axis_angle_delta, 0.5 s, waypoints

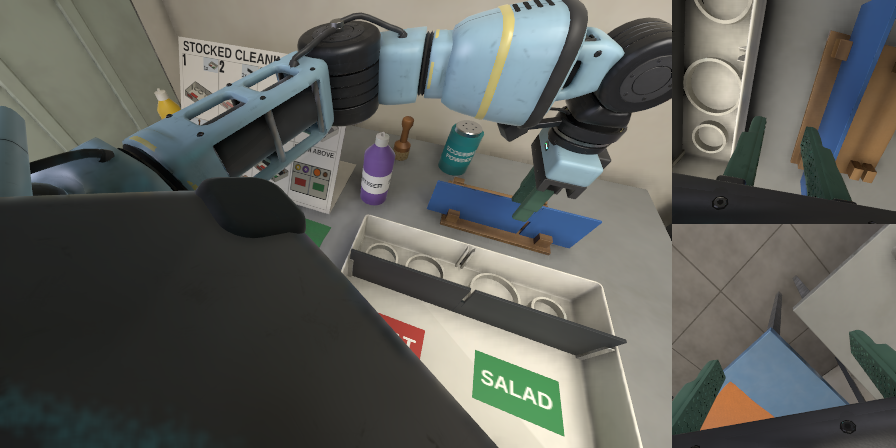R 407 -433 1087, 0 0 -100, 0 100 0, 110. L 591 99 963, -2 0 -100, 87 50 -1, 32. Base. Head 52 52. Camera 169 59 1282, 39 49 -78, 78 -62 0

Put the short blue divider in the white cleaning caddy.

right position: 0.0 0.0 -0.1
left position: 7.3 1.5 -2.4; rotation: 0.84 -0.54 0.01 0.5; gripper: 3.5
base: 0.0 0.0 0.0
